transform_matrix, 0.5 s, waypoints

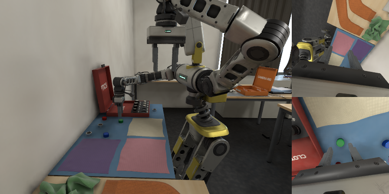R 462 -157 67, -1 -1 -100, 20 98 -1, 50. L 314 337 412, 0 0 -100, 100 -2 0, 50. Base. Camera 461 841 466, -16 -95 -28, -99 17 0
right matrix: -0.980 0.199 -0.005 0.462 0.199 0.980 -0.005 -0.157 0.004 -0.006 -1.000 0.067; gripper: 0.050
left matrix: 0.024 1.000 -0.001 0.314 1.000 -0.024 -0.001 0.337 -0.001 0.000 -1.000 0.412; gripper: 0.050
base: 0.000 0.000 0.000

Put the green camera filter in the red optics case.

right matrix: -0.980 0.199 -0.001 0.463 0.199 0.980 -0.003 -0.159 0.000 -0.004 -1.000 0.021
left matrix: 0.024 1.000 -0.001 0.314 1.000 -0.024 -0.001 0.337 -0.001 -0.001 -1.000 0.412
